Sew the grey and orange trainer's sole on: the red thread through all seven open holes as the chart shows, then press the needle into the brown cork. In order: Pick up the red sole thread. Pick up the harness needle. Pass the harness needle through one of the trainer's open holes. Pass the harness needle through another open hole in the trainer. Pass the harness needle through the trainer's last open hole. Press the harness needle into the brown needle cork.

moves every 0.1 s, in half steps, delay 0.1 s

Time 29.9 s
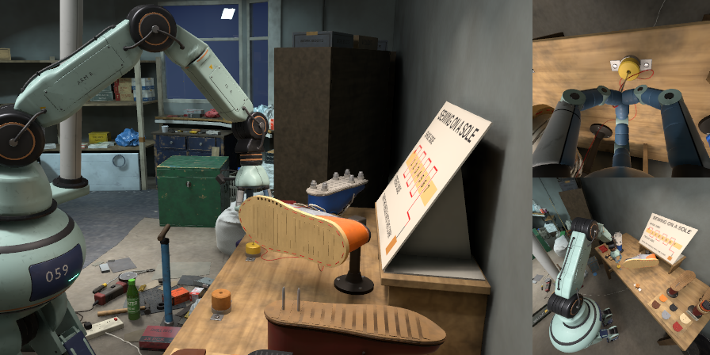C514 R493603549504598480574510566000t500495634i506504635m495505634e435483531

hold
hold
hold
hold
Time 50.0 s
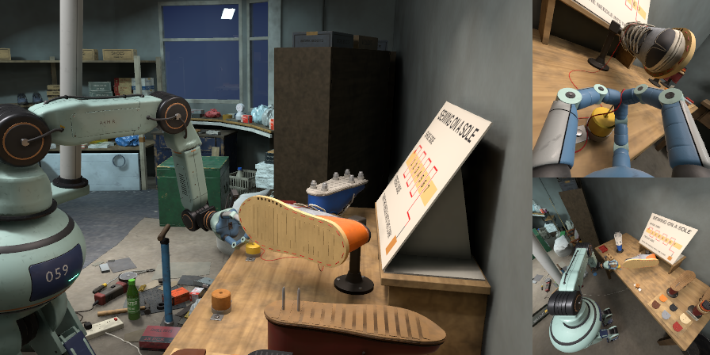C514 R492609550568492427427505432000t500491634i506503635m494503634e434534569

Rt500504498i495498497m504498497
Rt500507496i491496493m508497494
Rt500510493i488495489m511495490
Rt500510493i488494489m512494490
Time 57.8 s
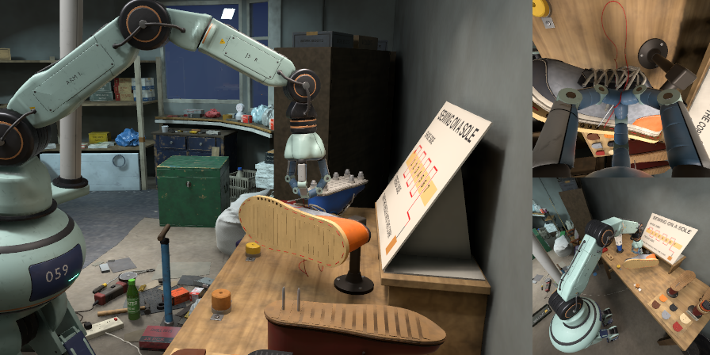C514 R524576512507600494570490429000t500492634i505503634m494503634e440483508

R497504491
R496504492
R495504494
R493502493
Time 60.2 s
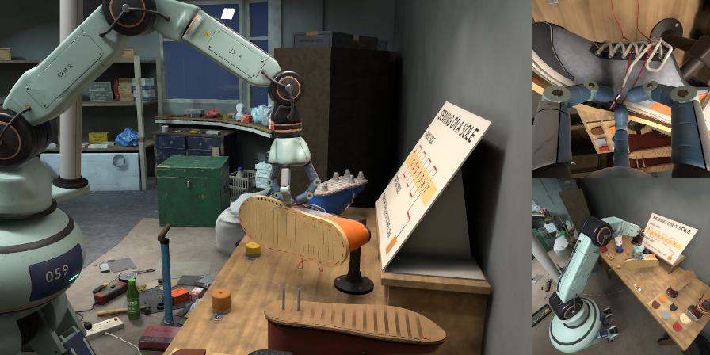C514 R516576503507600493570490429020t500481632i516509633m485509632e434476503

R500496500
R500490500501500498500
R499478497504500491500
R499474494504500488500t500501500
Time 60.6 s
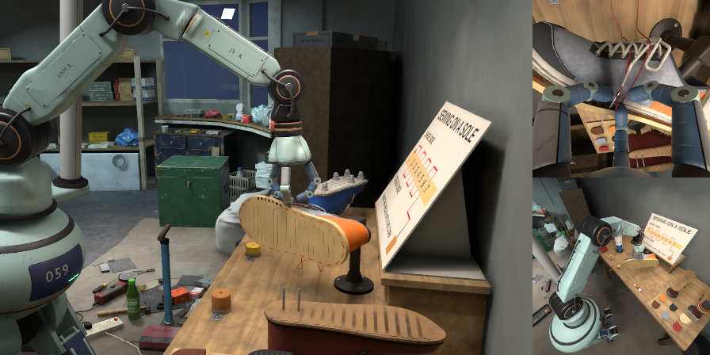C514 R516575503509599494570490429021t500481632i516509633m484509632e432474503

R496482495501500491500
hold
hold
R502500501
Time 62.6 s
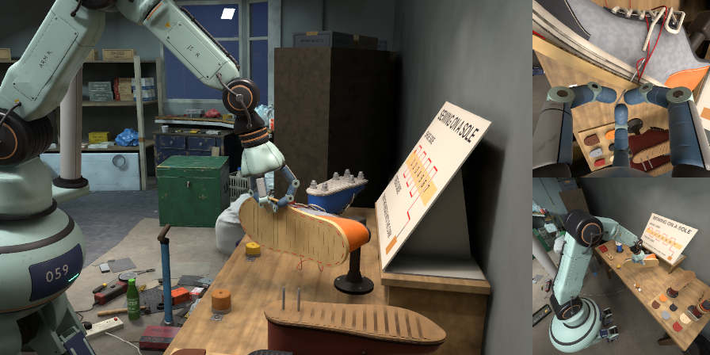C514 R507577494530595499568478430011t500486632i511506631m488507632e420464498

Ri503502502
hold
Rt500505500i498498502m504498500
Ri497498501
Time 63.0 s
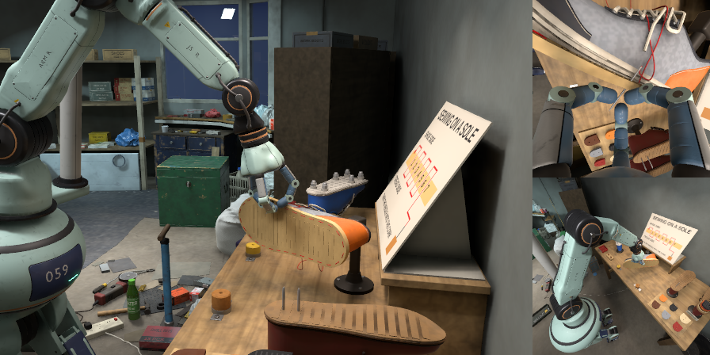C514 R507577494530596499568478430011t500486632i511507632m488507632e420464498

R499502502t500505500m504498500
Rt500505500i496497500m504498500
R499502502t500499500m504498500
Ri496497500m504497500
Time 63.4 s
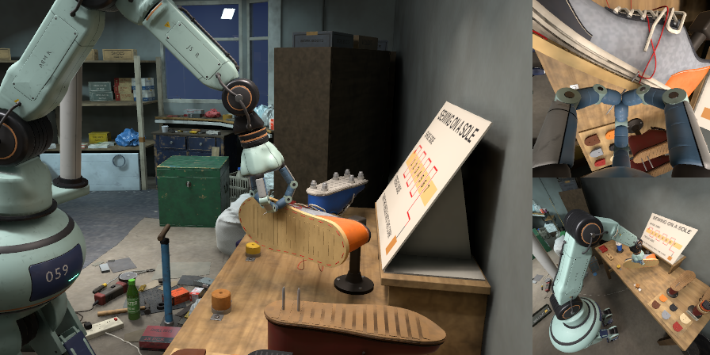C514 R506577494530595499568478430001t500492633i507505633m492505633e420464498

Rt500502498i499498498m502498498
Rt500507497i496496496m506497495
Rt500509496i493495493m509496492
Rt500505498i496496496m505498496
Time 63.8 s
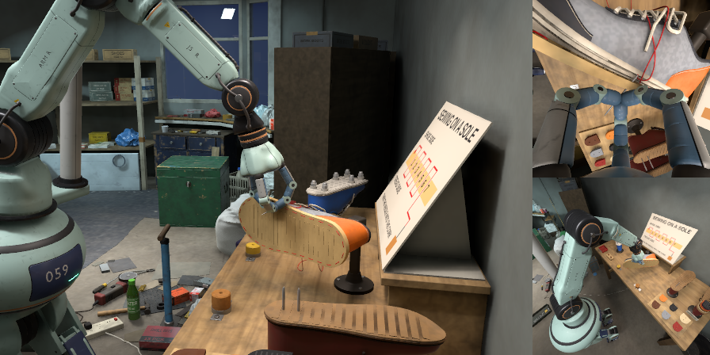C514 R506577495530596499568478430000t500492632i506505632m493504633e420464498

R496498495497502505500
R489496488494504513500
R482494480491504520500t500504497i495495495m505496495
R478494475488504524500m506496495
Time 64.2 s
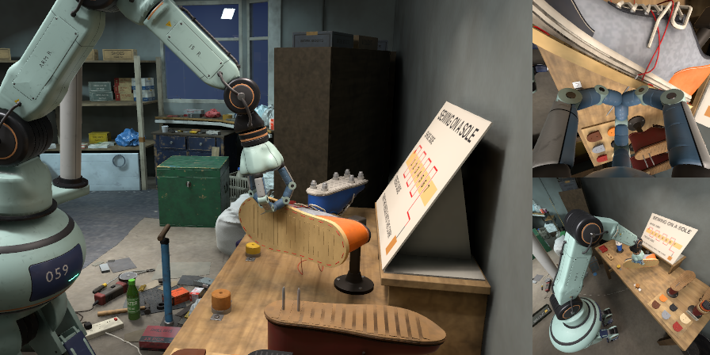C514 R504577493523597496568480429000t500493632i506505633m494504633e421465498

R472494471489504519500
R468496468494502513500t500504498i496496496m505497496
R462496481497502508500i496497497m504497497
R458494500498500503500
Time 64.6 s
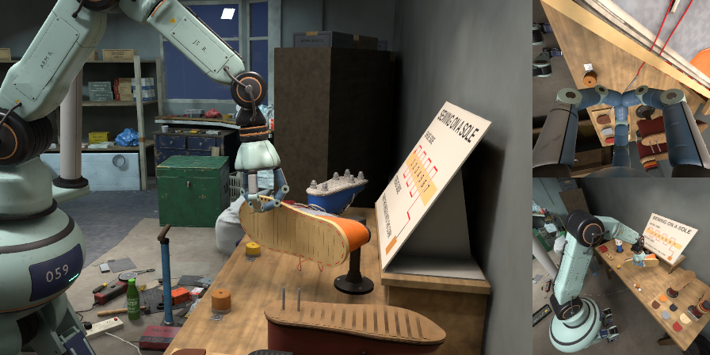C514 R498576486511599489568485428000t500493632i506505632m494504633e420464497

R472494509
hold
hold
hold
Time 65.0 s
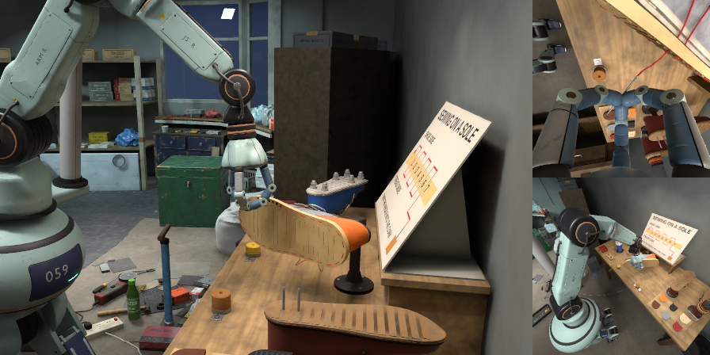C514 R493575487511599489568484429000t500493632i506505632m494504633e417462498

hold
hold
R502500501
R508502510
R515504517t500503498i497497497
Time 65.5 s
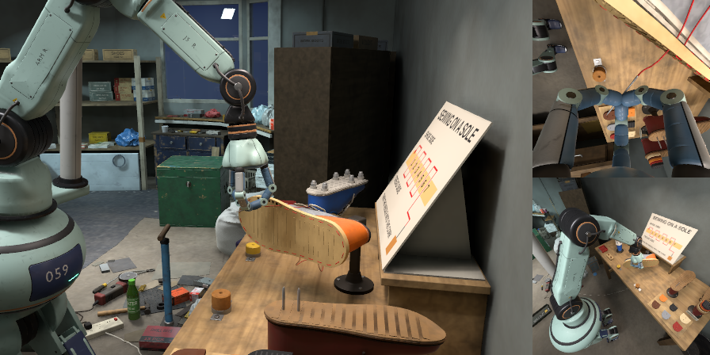C514 R493575488510599489568485429000t500493632i506505632m494504633e418462498

R522502525m503498497
R525500524t500502499i498497498
R519500518m502498498
R512500511
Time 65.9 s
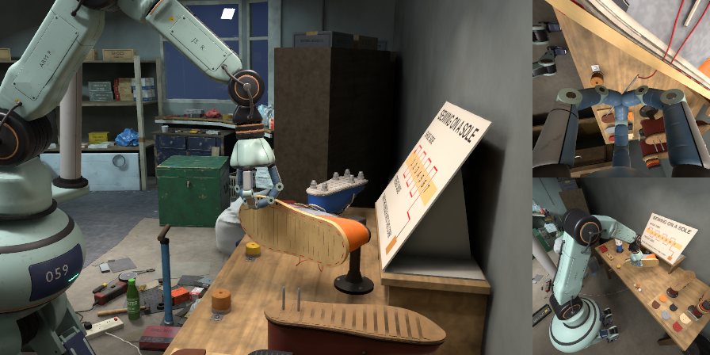C514 R497576492510599489568485429000t500493632i506505632m493504633e420464500

R509500511501500498500
R514500515
R519500518501500498500
R522500520502500497500
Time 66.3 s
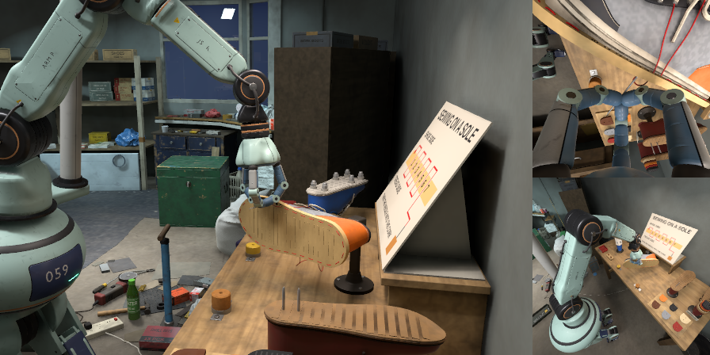C514 R500576495510599489568485429000t500493632i505505632m493504633e422465501

R517500514502500497500
hold
hold
hold
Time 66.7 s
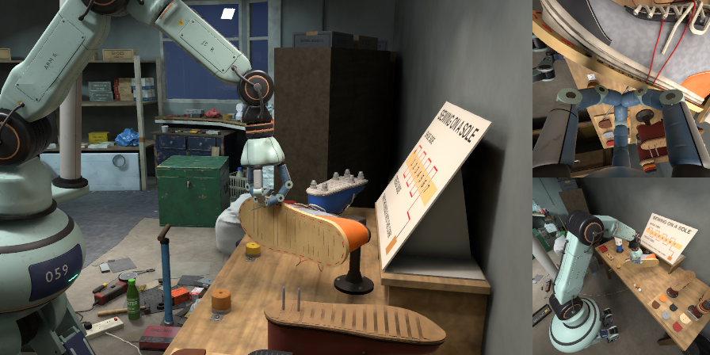C514 R502576497512599490568485428000t500493633i505505632m492504633e423466501

R510498510
R515496513
R512498511
hold
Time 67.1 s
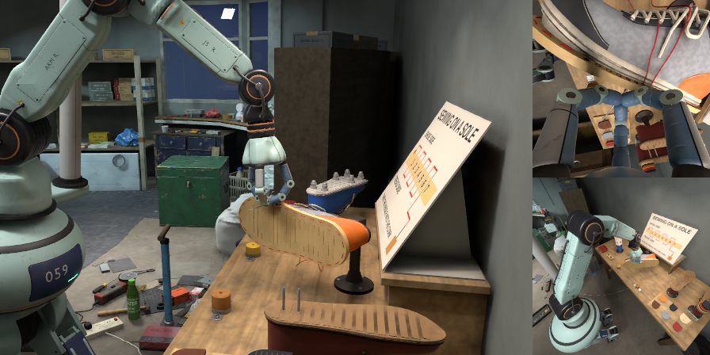C514 R504576498512599490568485428000t500493633i505505633m492504633e424467502

hold
hold
hold
R489496488500496500500
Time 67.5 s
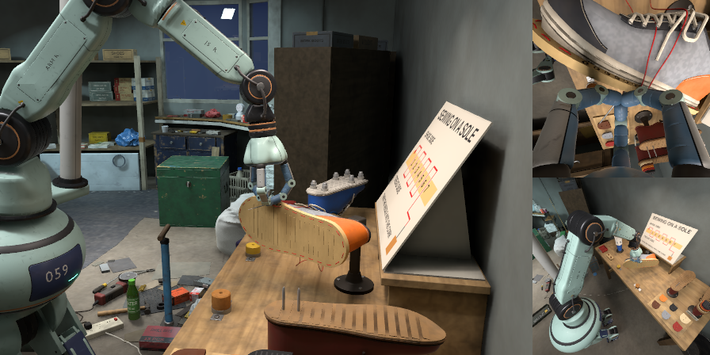C514 R504575498512599490568485428000t500493633i505505632m492504633e424467502

R474492475499486504500t500504498i498497497m506497496
R472490473499460512500
R482492480500432517500
R489494485502416521500
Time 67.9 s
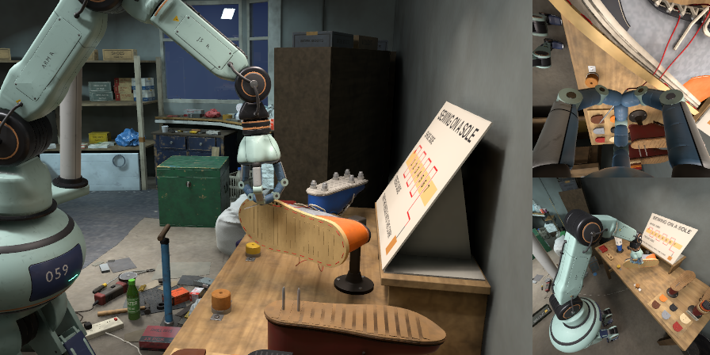C514 R499574494507599492587490451000t500493633i505505632m492504633e422465499

R490494486507412522500
R489494488511414520500
R489492488513414516500
R490492486516414511500
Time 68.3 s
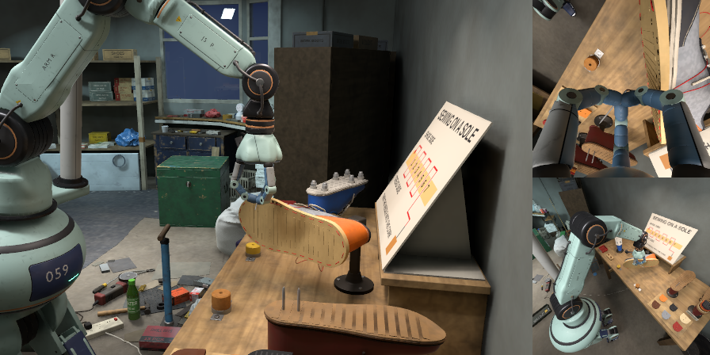C514 R496572491495600500599505515000t500493633i505505632m492504633e424467497

R489492488520412509500
R489490488523414509500
R490490486525414505500
R489492485529414503500
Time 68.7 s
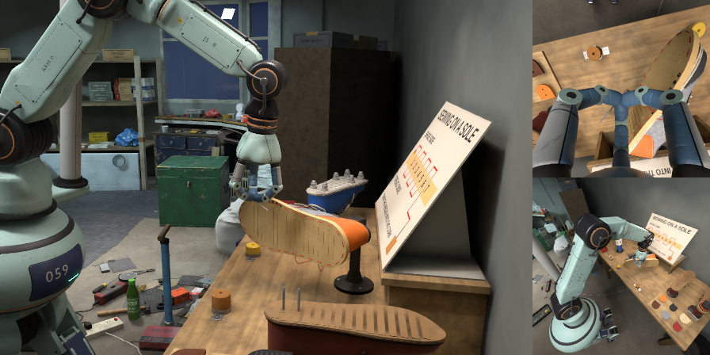C514 R494570489487599509574504567000t500493633i505505632m492504633e426469494

R489496485532414500500
R491500484534418497500
R492506487537418496500
R497512491541420494500
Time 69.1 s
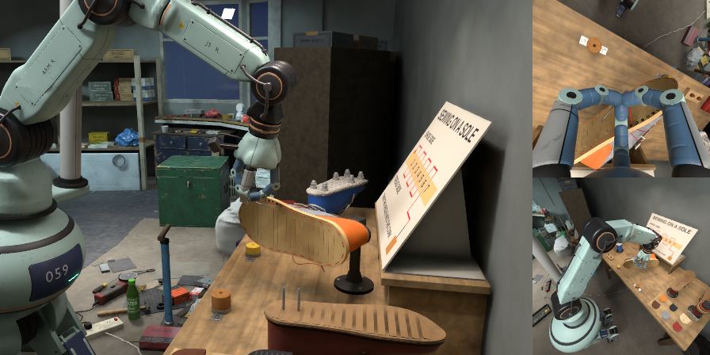C514 R491570486476594523512479597000t500493633i505505632m492504633e430474488

R502516494542422488500
R507518497545424485500
R509516501543426484500
R512516508536440483500
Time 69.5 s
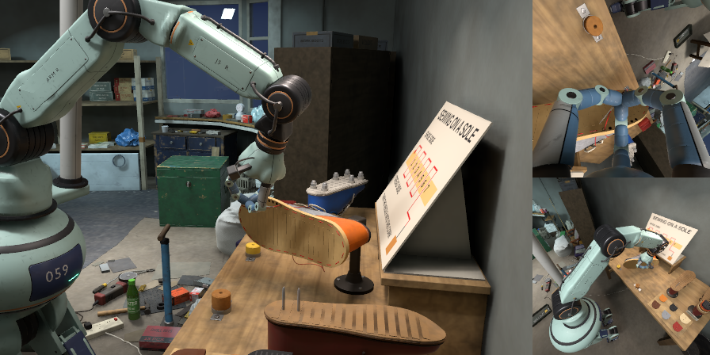C514 R492573485468588536456453576000t500493633i505505632m492504633e436482484

R514516512526458487500
R509510508515478493500
hold
Ri497496497
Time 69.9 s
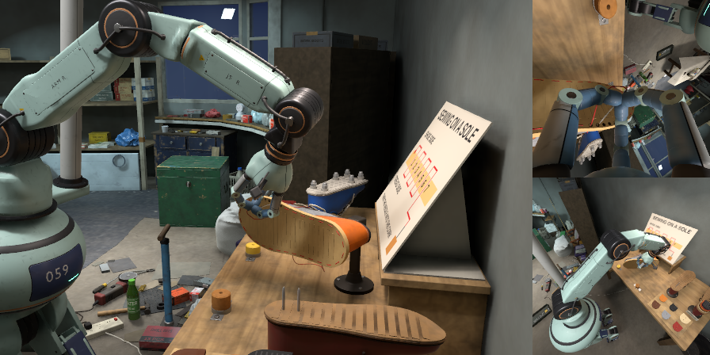C514 R493575487466585540439447559000t500493633i505505632m492504633e439487483

R500500500
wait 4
R503502502498498499500
R508502506498496499500
R507502507
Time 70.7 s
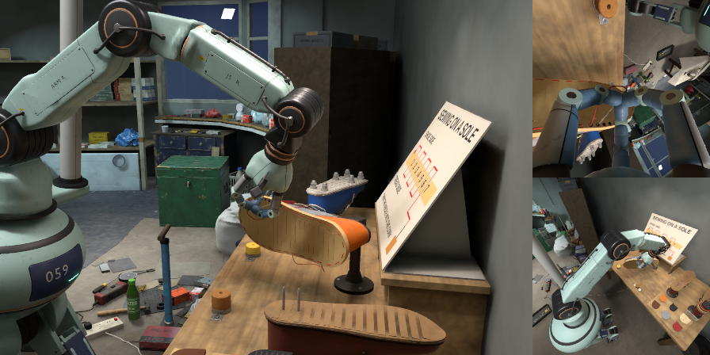C514 R494575487466585539438448559000t500493633i505505633m492504633e440487484

R504502508
R503502507
R502504508
R502504508
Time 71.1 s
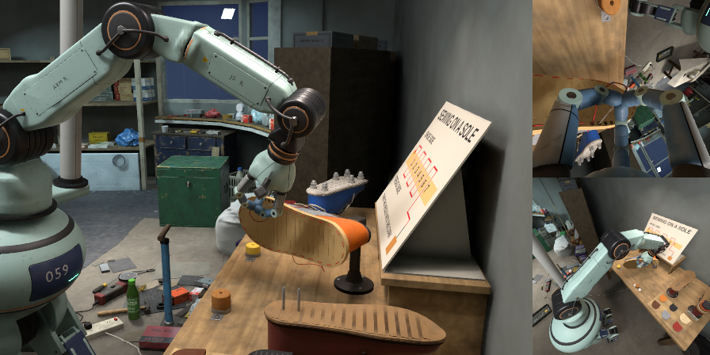C514 R495576489466585539438448559000t500493633i505505633m492504633e440488484

R504502508
R507500507
R510500510
R515500513
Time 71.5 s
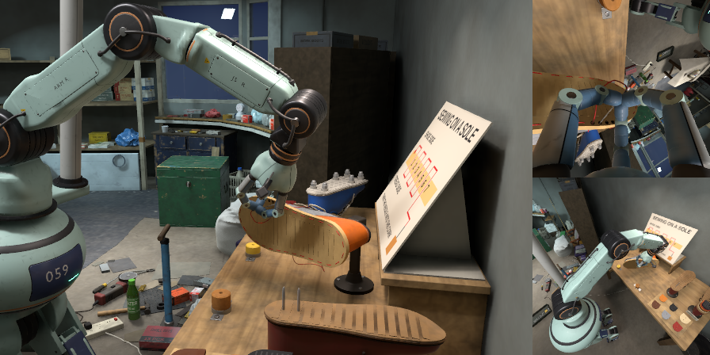C514 R496576491465585539438448559000t500493633i505505633m492504633e441489485

R521498519
R525500524
R525500524
R521500519
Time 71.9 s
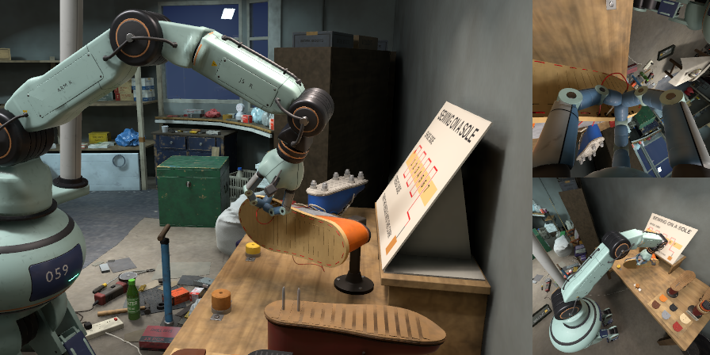C514 R501576495465585539438448559000t500493633i505505633m492504633e444492487

R515500513
R507500507
hold
hold
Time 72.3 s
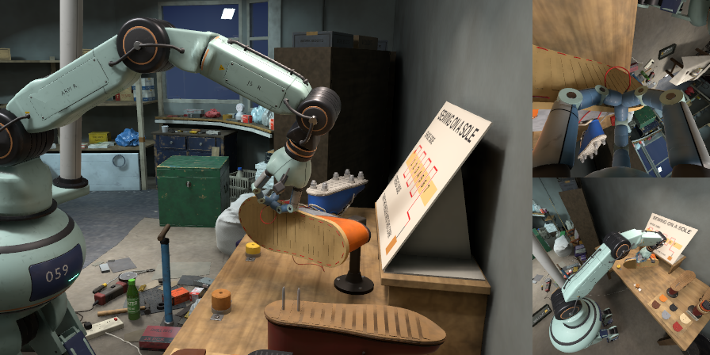C514 R504576497466585539438448559000t500493633i505505633m493504633e445494488

hold
Rt500500499i500498498m502498498
R502500501t500496499i504500499m498501499
Rt500493500i507502500m495503500
R500500500t500493501i507503501
Rm494503501
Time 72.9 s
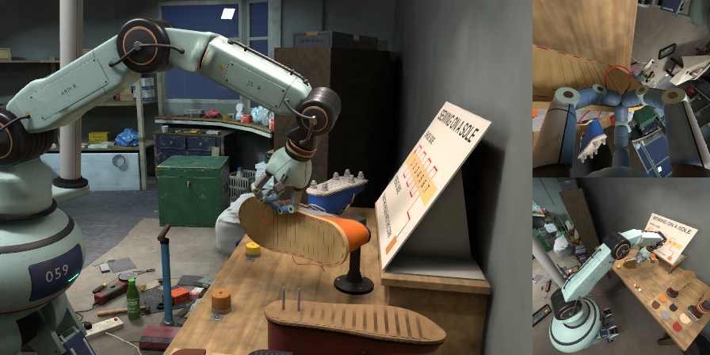C514 R504576498466585539438448559006t500488632i509506632m491506632e445494488

Rm495502501
Ri501500500
R502496501497498501500m496502502
R505480503490494500500m496502502
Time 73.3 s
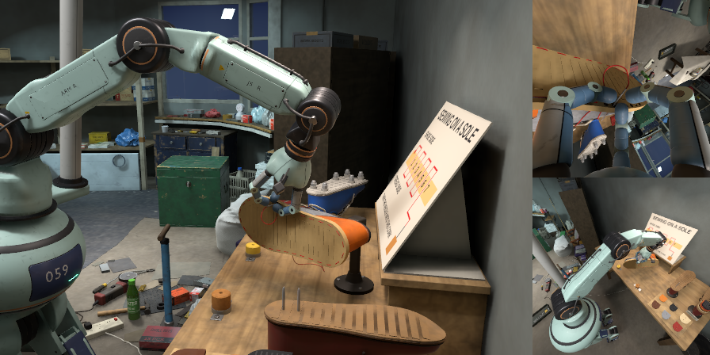C514 R503576497465585539438448559013t500485633i513507633m488507631e445494488

R512468511483490500500
R532478534477488501500m500499500
R546500553477490501500t500501500m502499500
R530522540483492500500
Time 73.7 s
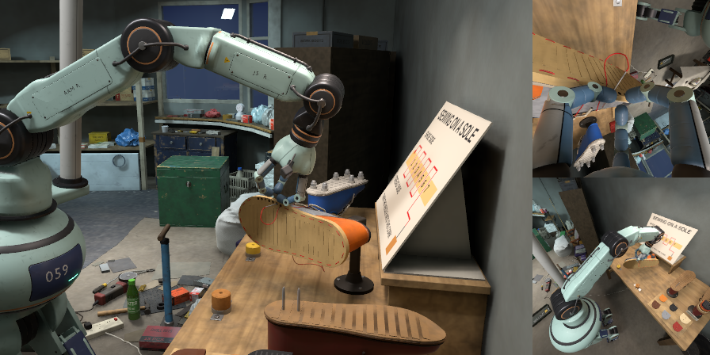C514 R508571502463589525434456561015t500485633i513507633m485508633e449498496

R504532515487494501500
R494522501
hold
hold
